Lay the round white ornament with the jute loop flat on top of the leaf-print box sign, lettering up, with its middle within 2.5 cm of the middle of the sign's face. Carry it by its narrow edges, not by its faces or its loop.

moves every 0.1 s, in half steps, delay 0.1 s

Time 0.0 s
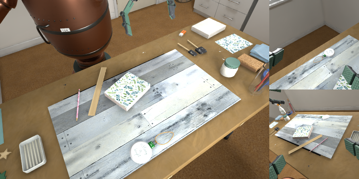C550 R360582370586548481473512404138e281616434 L508570373514554417411543513138e557580474

hold
L502510488502502501500
L506524471503506503500
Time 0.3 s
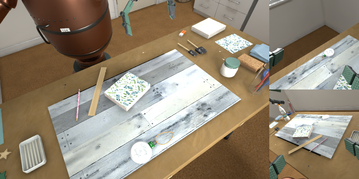C550 R360582370586548481473512404138e281616434 L508570373514554417411543513138e557580474

L510546446506512505500
L515566425509518508500
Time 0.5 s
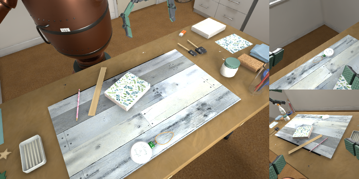C550 R360582370586548481473512404138e281616434 L509572370512555418411542515138e557580474

L518586406512522510500
L521600393514526511490
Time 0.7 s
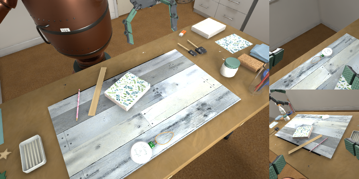C550 R360582370586548481473512404138e281616434 L510577365508558419411540520138e556582473

L520610384514530514500
L519616382514532514476e501510457
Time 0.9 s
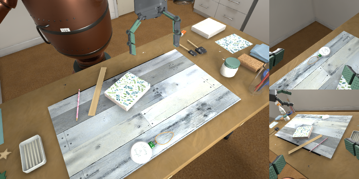C550 R360582370586548481473512404138e281616434 L511585356500561421411536528134e556583472

L517620382514534517500
L515622383514536517473
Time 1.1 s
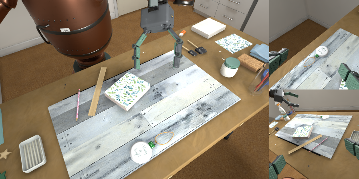C550 R360582370586548481473512404138e281616434 L512594347491564424412531537119e556585469

L513622386516538518500
L510624390516538518480
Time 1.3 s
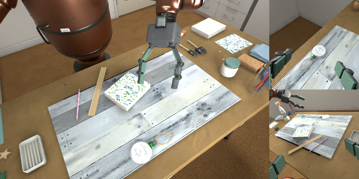C550 R360582370586548481473512404138e281616434 L513603338481567429415525547103e557585464

L507620397515538520500e481548391
L501614408513538519500e472560389
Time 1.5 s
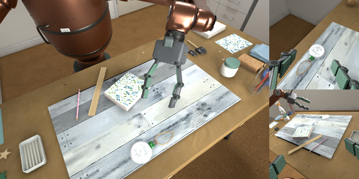C550 R360582370586548481473511404138e280616434 L514613330470570435420518557087e556586457

L498602421512538517500e465566391
L494592435512534517500
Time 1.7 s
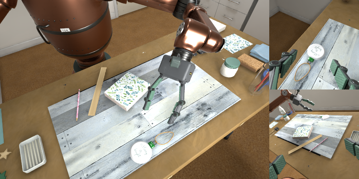C550 R360582370586548481473511404138e281616434 L515621322460570441425512565087e554590448

L491578448510530516500
R499498502 L489564460508526512500
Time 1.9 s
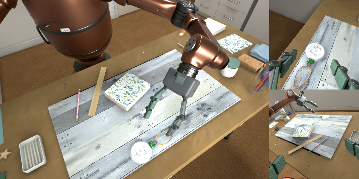C550 R360583370586548481473512404138e281616434 L514629317451570448431506572087e552595440

L490544474505520509500
hold
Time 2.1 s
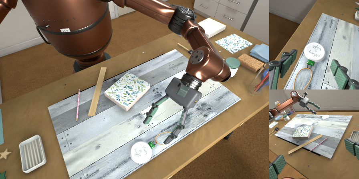C550 R360582370586548481473512404138e280616434 L513634314445569453436502577087e549599433

L497512495
hold
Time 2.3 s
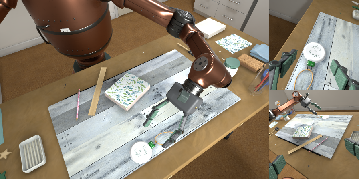C550 R360582370586548481473512404138e280616434 L513636313442569456439500579087e547601429

hold
hold
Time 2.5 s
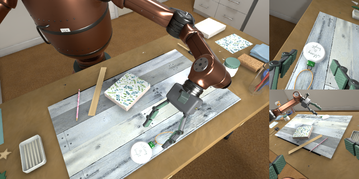C550 R360582370586548481473512404138e280616434 L513636313442569456439500579087e546601429

L498502499500500500468
L494518495501506498500
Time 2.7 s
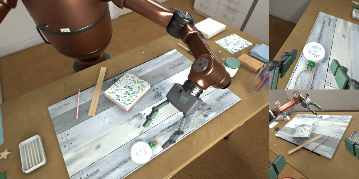C550 R360582370586548482473512404138e280616434 L513636313442569456439500579087e546601429

L488538490503512497461
L483556486504516495500
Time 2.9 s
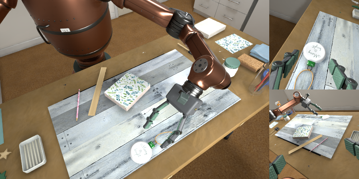C550 R360582370586548481473512404138e280616434 L513637313442569457440500580075e546601428

L482564488504518495500
L486558491
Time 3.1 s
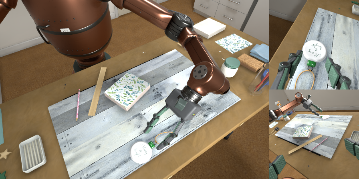C550 R360582370586548482473512404138e280616434 L511642311441570460444500583057e545602425

L491548495
L495532496
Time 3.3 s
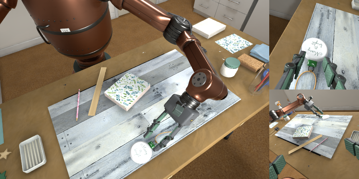C550 R360582370586548482473512404138e280616434 L510647311440571463447499585046e543604422

hold
L498508499
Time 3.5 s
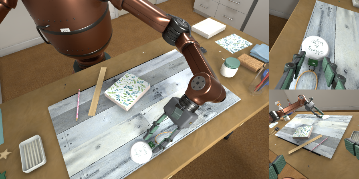C550 R360582370586548482473512404138e280616434 L510649311440571463448500585046e542605421

hold
L499502502501500498470
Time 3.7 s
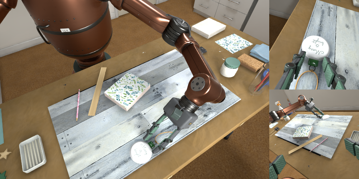C550 R360582370586548482473512404138e280616434 L510650310440571463447500585046e541606421

hold
hold
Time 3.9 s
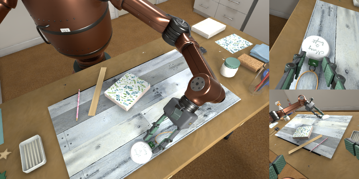C550 R360582370586548482473512404138e280616434 L510650310440571463447500585042e541606421

L499502502500500500500
hold
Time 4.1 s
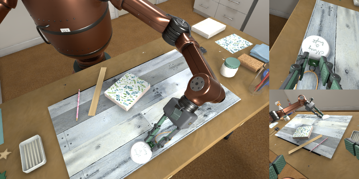C550 R360582370586548482473512404138e280616434 L510650310441571463447500585026e542605421

hold
hold
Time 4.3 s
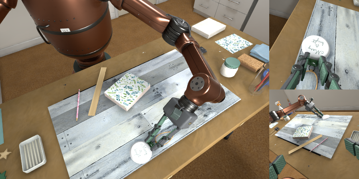C550 R360582370586548482473512404138e280616434 L510650310440571463447500585025e542606421

hold
L499482502
L499462502
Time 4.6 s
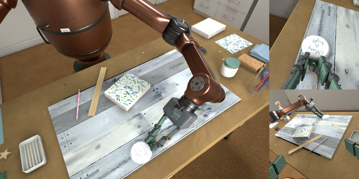C550 R360582370586548482473512404138e280616434 L510650310440571463447500585025e542606421

L499430504
L500406513
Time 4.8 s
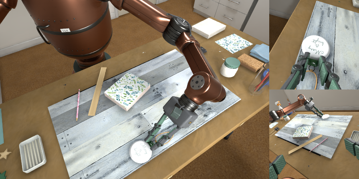C550 R360582370586548482473512404138e280616434 L510647310441571463447500585025e542605422

L497388532e529452524
L495380553500498500500
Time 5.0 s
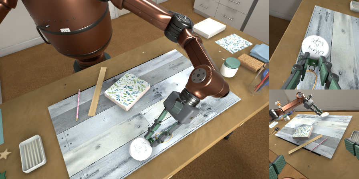C550 R360582370586548482473512404138e280616434 L510640311441572463447500585025e544602422

L491390583500496500500
L490408610500492500500
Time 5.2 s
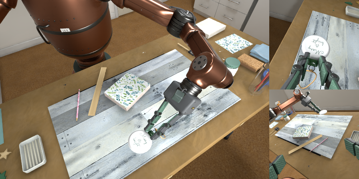C550 R360582370586548482473512404138e281616434 L509631315441572462446501584025e546598425

L488434632502490501500
L486452644502488501500e530494643
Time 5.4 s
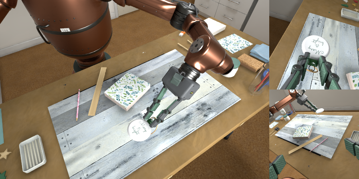C550 R360582370586548482473512404138e281616434 L509624324443572460444501583025e550594432

L485470651503486503500e518508649
L484480652502486501500e506520654
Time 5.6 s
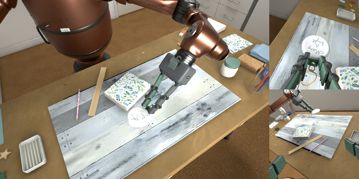C550 R360582370586548482473512404138e281616434 L508620335444572458441501581025e553592443

L486490654502486501500e496520657
L486494654502488501500e485522658
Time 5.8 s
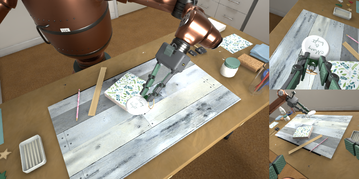C550 R360582370586548482473512404138e281616434 L506619346446572456438501578025e554594455

L487500652502488501500e473524656
L486504646502490501500e464522654
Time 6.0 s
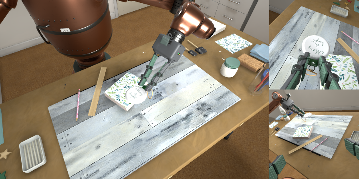C550 R360582370586548482473512404138e281616434 L505618358447572454435501576025e553595467

L487506636502490501500e456520645
L486508625502492501500e451518636
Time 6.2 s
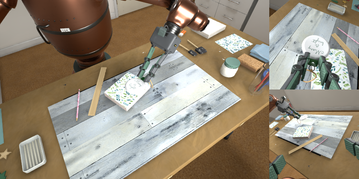C550 R360582370586548482473512404138e281616434 L504618369449572453433501574025e551597479

L487508611502494501500e449514619
L488510596e451512604
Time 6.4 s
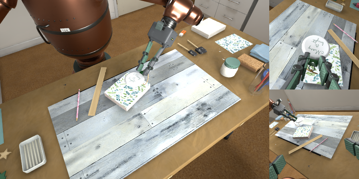C550 R360582370586548482473512404138e281616434 L503619379450572451431501572025e548599490

L488508581500498503500
L489508564
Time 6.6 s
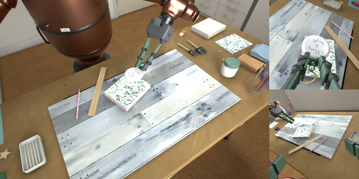C550 R360582370586548482473512404138e281616434 L502620386450572451430501571025e544600499

L491506542
L495502522500500500500
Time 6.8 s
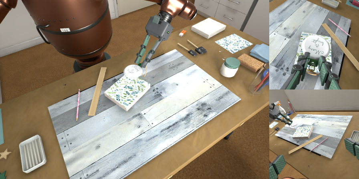C550 R360582370586548482473512404138e281616434 L501620391450571451430500571025e540600505

L498502509
hold
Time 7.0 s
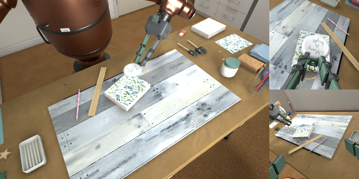C550 R360582370586548482473512404138e281616434 L501621393450571451430500571025e538601508

hold
hold
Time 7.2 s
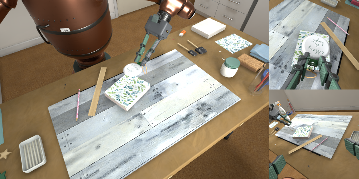C550 R360582370586548482473512404138e281616434 L501621393450571451430500571025e538601508

hold
hold
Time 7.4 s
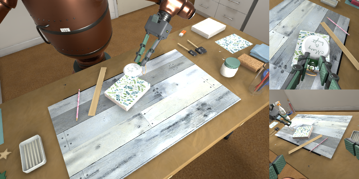C550 R360582370586548482473512404138e281616434 L501621393450571451430500571025e538601508

hold
L490508490
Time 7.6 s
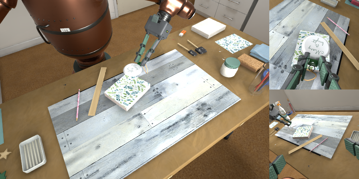C550 R360582370586548482473512404138e281616434 L501621393450571451430500571025e538601508

L481518479
L468532469
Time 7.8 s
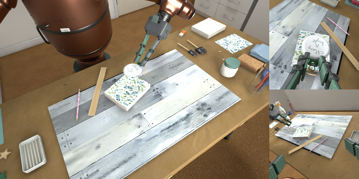C550 R360582370586548482473512404138e281616434 L500621392450571451430500571025e538601508

L465544464
L465554467
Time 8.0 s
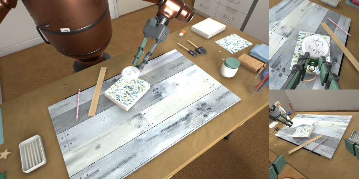C550 R360582370586548481473512404138e281616434 L498624390450571451430500571025e539602506

L468560469
L476566475
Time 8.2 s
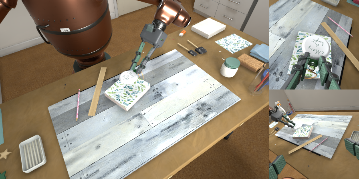C550 R360582370586548481473512404138e281616434 L495628387450571451430500571025e540604503

L481566482
L489560488
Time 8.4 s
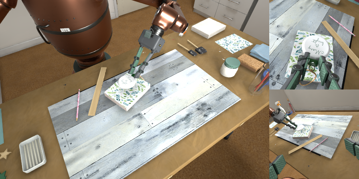C550 R360582370586548481473512404138e281616434 L493633385450571451430500571025e539606501

L494552492
L495542496
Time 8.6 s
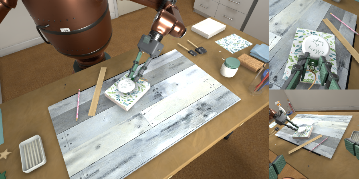C550 R360582370586548482473512404138e281616434 L492638384450571451430500571025e538609501

L498532499
hold
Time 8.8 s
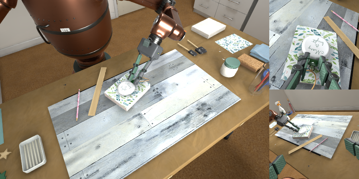C550 R360582370586548481473512404138e281616434 L492641384450571451430500571025e537610501

hold
hold
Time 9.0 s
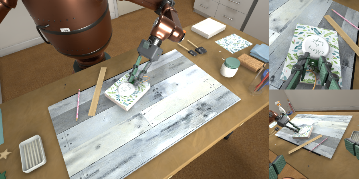C550 R360582370586548481473512404138e281616434 L492643384450571450430500571025e536611501

L500502500
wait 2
L500500500500500500515
L500500500500500500526
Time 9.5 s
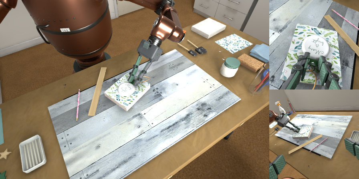C550 R360582370586548482473512404138e281616434 L492643384450571450430500571025e536611501

L500496500
L500492500500500500527
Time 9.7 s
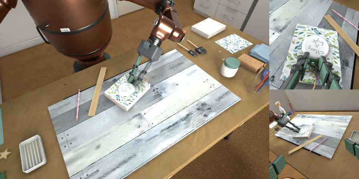C550 R360582370586548482473512404138e281616434 L492643384450571450430500571031e536611501

L499476502
L500456503500500500536
